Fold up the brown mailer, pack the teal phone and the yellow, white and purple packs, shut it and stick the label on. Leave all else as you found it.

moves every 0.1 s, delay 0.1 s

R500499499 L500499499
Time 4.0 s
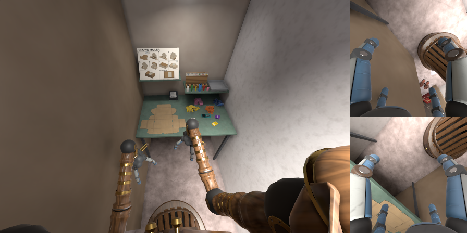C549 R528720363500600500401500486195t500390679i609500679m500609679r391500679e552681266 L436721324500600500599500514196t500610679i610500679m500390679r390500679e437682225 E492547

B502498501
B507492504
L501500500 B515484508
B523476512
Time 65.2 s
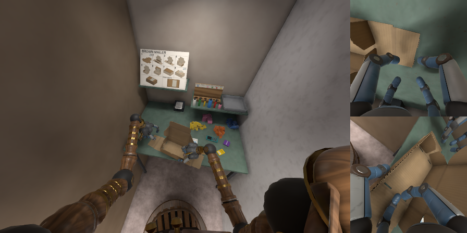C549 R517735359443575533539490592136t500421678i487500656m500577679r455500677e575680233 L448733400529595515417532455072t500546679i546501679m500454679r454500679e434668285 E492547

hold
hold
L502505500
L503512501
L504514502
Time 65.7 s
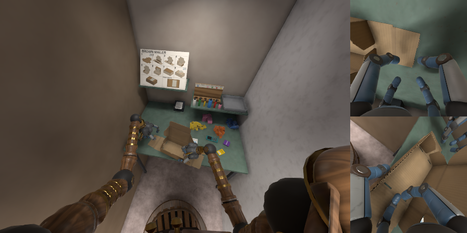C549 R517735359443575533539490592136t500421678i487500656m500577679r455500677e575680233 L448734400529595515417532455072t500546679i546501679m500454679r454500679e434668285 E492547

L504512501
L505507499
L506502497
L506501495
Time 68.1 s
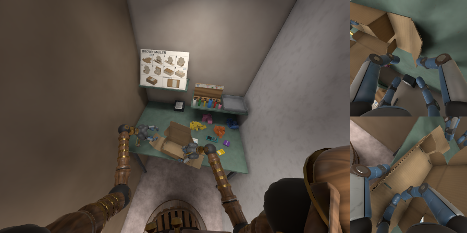C549 R517735359443575533539489592136t500422678i487500656m499577678r454500677e575680233 L454723395563570534438571468067t500541677i546500679m500454679r454500679e433675270 E492547

L526488490498500501500t500503502
L520489491t500503502
L499495500t500503501
L477502509500501499500t500503501
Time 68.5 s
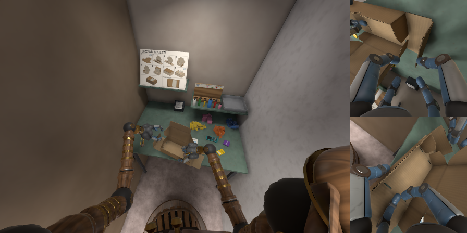C549 R517735359443575533539489592136t500422678i487500656m500577678r455500677e575680233 L464718392560574532435568466069t500543679i546500679m500454679r454500679e435677266 E492547

L467506510502501501500
L467507504505501504500t500502500
L472506494509502507500
L478506486511502509500t500500499
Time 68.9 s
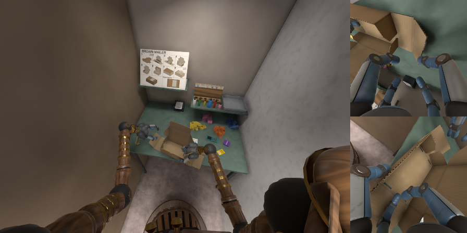C549 R517735359443575533539490592136t500422678i487500656m500577678r455499677e575680233 L452720395558574534433567469073t500546680i546500679m500454679r454500679e433675269 E492547

L480507483512502510500
L480508482512503510500
L480509483511502510500
L480508484511502510500
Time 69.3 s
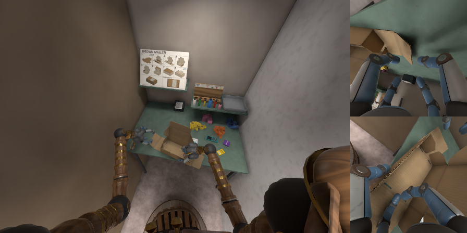C549 R517735359443575533539489592136t500422678i487500656m500577678r455500677e575680233 L442723389549575545422561484072t500546679i546500679m500454679r454500679e433679257 E492547

L480508483512502510500
L481508484511502509500
L489505490507501506500
hold
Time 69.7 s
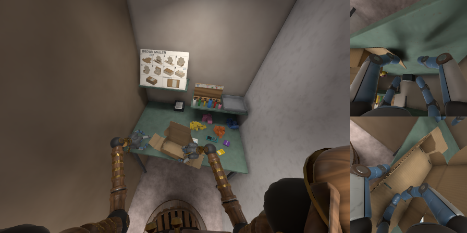C549 R517735359443575533539489592136t500422678i487500656m500577678r455500677e575680233 L432727382540573556414550496072t500546679i546500679m500454679r454500679e435682244 E492547

L500499500
hold
Lt500488500i501500499m500508501r507500501
L500500499t500490503m500507502
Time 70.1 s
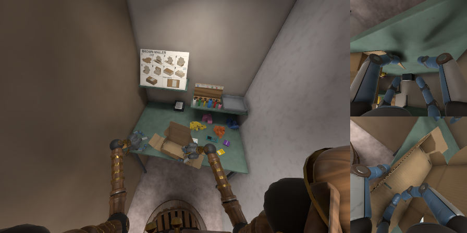C549 R517735359443575533539489592136t500422678i487500656m500577678r455499677e575680233 L432727382539572558413549497073t500546679i546500679m500454679r454500679e435682242 E492547

Lt500489502m500516495r507500502
Lt500487499m500516494r507500501
Lm500516494r508500501
Lm500515493r510500499
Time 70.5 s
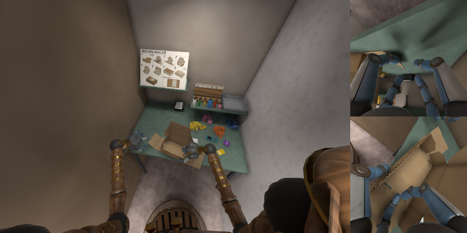C549 R517735359443575533539489592136t500422678i487500656m500577678r455500677e575680233 L432727382539572558413549497042t500531680i547500678m500469676r462500681e435682242 E492547

Lm500514492r511500498
Lm500514491
Lm500513491r504500499
Lm500513490
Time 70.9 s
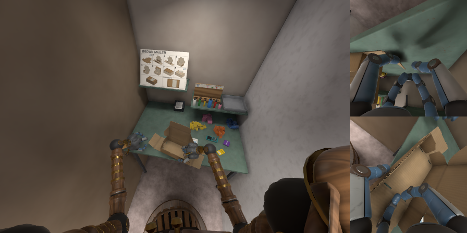C549 R517735359443575533539489592136t500422678i487500656m500577678r455500677e575680233 L432727382539572558413549497018t500525679i547500678m500487667r474500679e435682242 E492547

Lm500512490
Lm500512489
Lm500511489
L500501499m500510488
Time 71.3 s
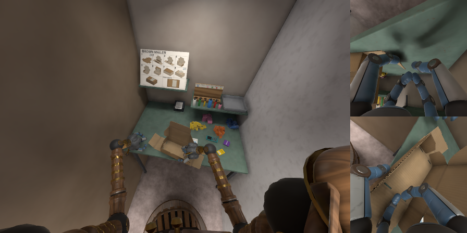C549 R517735359443575533539489592136t500422678i487500656m500577678r455500677e575680233 L432727382539572558413549497003t500525679i547500678m500503655r475500679e435682242 E492547

L503511499502499499500m500510488
L506521499503497498500m500509488
L507522502503496498500m500508487
L508517506503496498500m500507487
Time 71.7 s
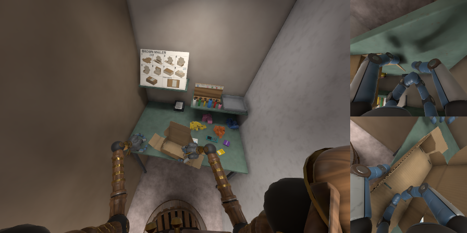C549 R517735359443575533539489592136t500422678i487500656m500577678r455500677e575680233 L433732382539570560414550497000t500524679i547500678m500515640r475500679e435682240 E492547

L510509512m500507487
L512502514500498500500m500506487
L517498511500499500500m500504488
L522496505499502499500m500502491
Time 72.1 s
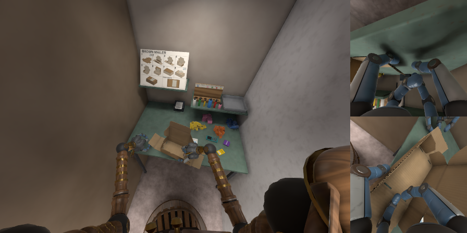C549 R517735359443575533539489592136t500422678i487500656m500577678r455500677e575680234 L437737387537568563415552494000t500524679i547500678m500524624r475500679e436682242 E492547

L518487502495506496500i500499501m500501494
L512480502492509494500i500497501
L509479502489509492500i500494501m500500498
L510481501486507491500i499492501
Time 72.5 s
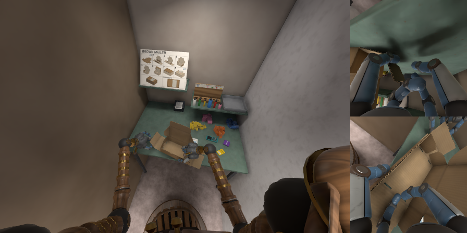C549 R517735359443575533539489592136t500421678i487500656m500577678r455500677e575680234 L445732388545570555417556497000t500524679i548502679m500526614r475500679e435681248 E492547

L511483499484504492500i498492500
L511485498483502493500i498494499
L510488497483500494500i498499498
L508490497483498494500i500504498
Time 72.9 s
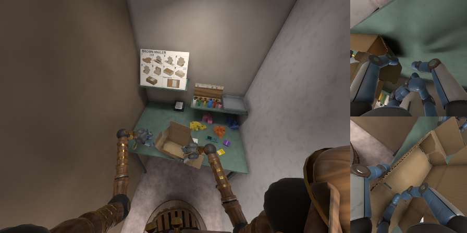C549 R517735359443575533539489592137t500421678i487500656m500577678r455500677e575680233 L450725387557574536424564489000t500524679i546495679m500526613r475500679e433678261 E492547

L509491497483498494500i502508498
L510492496484499494500i505510499
L512494495484499493500i508508501
L514495494484499493500i507502503
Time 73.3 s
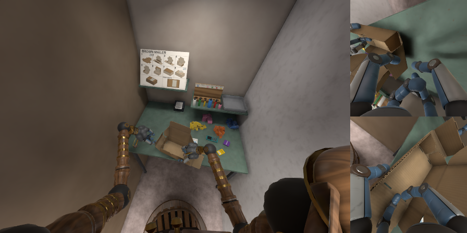C549 R517735359443575533539489592137t500421678i487500656m500577678r455500677e575680233 L454721385563575519430565471000t500524679i546504677m500526613r475500679e431675271 E492547

L518498493486501495500i503494503
L522500492489504497500i499488503e507493516
L524502492491505499500i496488502
L525505491493505501500i496488501
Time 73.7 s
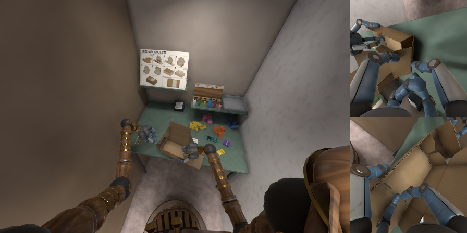C549 R517735359443575533539489592136t500421678i487500656m500577678r455500677e575680233 L462720382569573502435563458000t500524679i549502679m500526613r475500679e433671278 E492547

L525508492497505507500
L523511494501504513500i504497501
L517511496504502517500i509507500
L511511498506501517500i507512499
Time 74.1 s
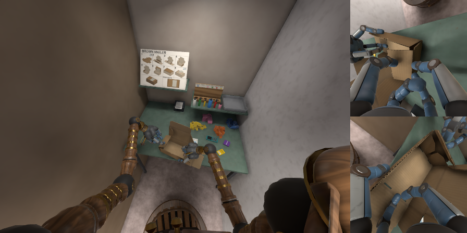C549 R517735359443575533539490592136t500421678i487500656m500577678r455499677e575680233 L472723379561579492426554459000t500524678i545490680m500526613r475500679e436671280 E492547

L508514500505502517500i507512498
L507519501503502517500i503511498
L505523501501503515500i499511499
L504524501500503513500i494507500
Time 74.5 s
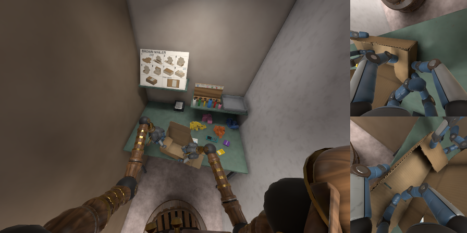C549 R517735359443575533538490592136t500421678i487500656m500577678r455499677e575680233 L475730379539592496413535464000t500524679i552502677m500526613r475500679e440672278 E492547

L504516500502501513500i493500502
L505507498506500514500i493493502
L504503497507500515500i493488502
L505504496507500515500i493488500m500498506
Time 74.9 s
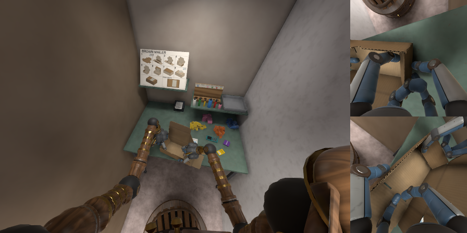C549 R517735359443575533539490592136t500421678i487500656m500577678r455499677e575680233 L476737379520598498407518467000t500524679i548504679m500527610r475500679e442671278 E492547

L505505496507500514500i494490499m502496511
L505507496507500513500
L504510497506501511500
L504512496504501508500i507512499m502497509
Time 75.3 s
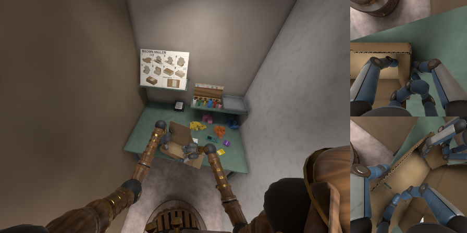C549 R517735359443575533539490592136t500421678i487500656m500577678r455500677e575680234 L477738380500600508406503467000t500524679i542490680m499528607r475500679e445673275 E492547

L503511496502500505500i507512499m503496514
L502509496i507512498m505496514
L500503496498500499500i507511498m505496514
L498498497497500495500i504510498m505496514
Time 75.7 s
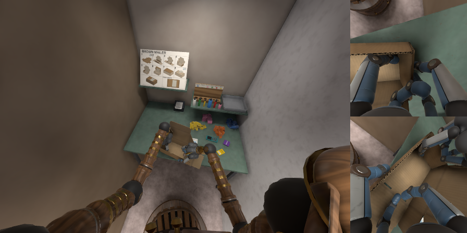C549 R517735359443575533538490592136t500421678i487500656m500577678r455499677e574680234 L477738380493599512405497468000t500524679i549500678m499530603r475500679e446673274 E492547

L496494499496500493500i499508499m504496514
L495491499496500492500
L496492499497500494500
Li489495500m495498500r502499499
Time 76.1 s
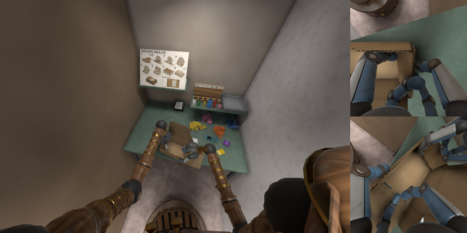C549 R516735359442575532538490592136t500421678i487500656m500577678r455499677e574680233 L477736379502600507406505468000t500526679i557503679m504527613r474500680e444673275 E492547

Lt500497498i489493500r503499498
Lt500496498m495498497r504498498
Lt500495498m495499497r504498497
Li492498499m496500498
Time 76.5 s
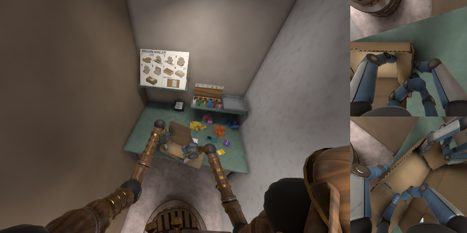C549 R517735359442575533538490592136t500421678i487500656m500577678r455499677e575680233 L477735379504600506406506468000t500524678i553495681m500525613r475500679e444673275 E492547

Li492497499m498502501r503499499
Lt500495501i493506498m505502503r507501500
L500499500t500489500i493508502m505502504
Lm505501504
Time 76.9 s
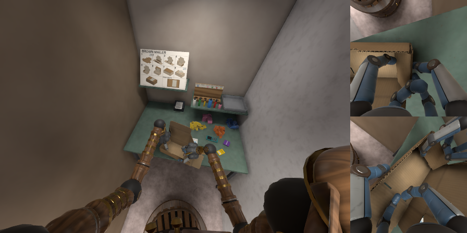C549 R517735359442575533539490592136t500421678i487500656m500577678r455499677e575680233 L476735379505600506406506468000t500522679i551492681m497526612r477499678e444673275 E492547

Lt500492498m505500504r504499499
Li493505499m503499502r502498499
Lt500495498m500498501r500498500
Lm496497499
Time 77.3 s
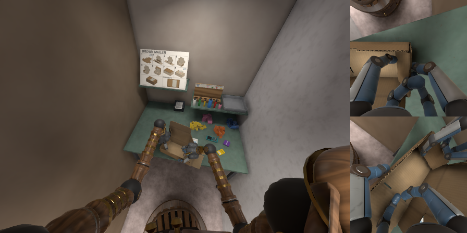C549 R517735359442575533538490592136t500421678i487500656m500577678r455499677e575680233 L476735379505600506406506467000t500519681i551495684m504527615r480500679e444673275 E492547

hold
hold
hold
L500499499
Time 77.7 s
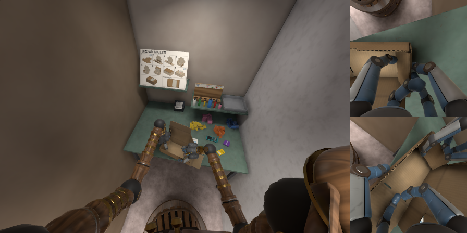C549 R517735359442575533539490592136t500421678i487500656m500577678r455499677e575680233 L476735379504600506406506467000t500519681i550494684m500524613r480500679e444673275 E492547

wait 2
L500499499500501502500
L500501499501501504500
L500504499502500505500
L500505499502500505500m500502500r502500499
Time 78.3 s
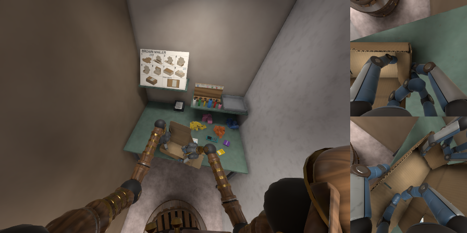C549 R517735359442575533539490592136t500421678i487500656m500577678r455499677e575680233 L476736379502600507405504468000t500518681i550494684m500524613r480499679e445673275 E492547

L500505499502501505500m501503501r503500500
L499505499i495503499m501504501
Li495501499m501502503r503500500
Lt500498499m501500505r504500499
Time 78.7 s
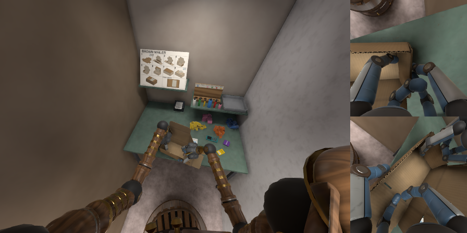C549 R516735359442575533538490592136t500421678i487500656m500577678r455499677e574680234 L476737380496599510405499468000t500517680i548497683m500528611r481499679e445673274 E492547

Li495501499m501497507r504501499
hold
L500506498
L501508497
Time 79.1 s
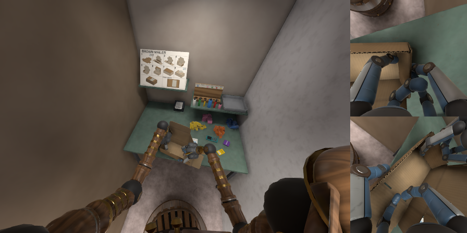C549 R516735359442575533538490592136t500421678i487500656m500577678r455499677e574680234 L476737380496599510405499468000t500516680i548497683m501529611r484501679e445673274 E492547

L502511496501500502500m499497504
L503513496501500503500i498503500m498494507
L502512496500500503500i496504500m498495509
L501510496500500501500i496504501m499496514
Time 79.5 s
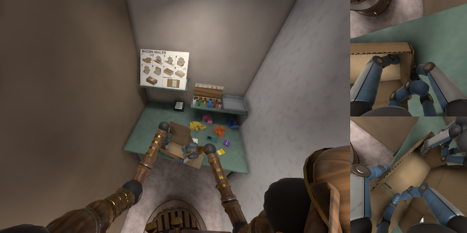C549 R517735359442575533538490592136t500421678i487500656m500577678r455500677e575680234 L476738380493599512405497468000t500516680i544499683m500528604r484502679e446673275 E492547

L500505497498500497500i496504501m499496514
L499499497497500495500i496504500m500496514
L498496498497500495500
L498494499497500495500
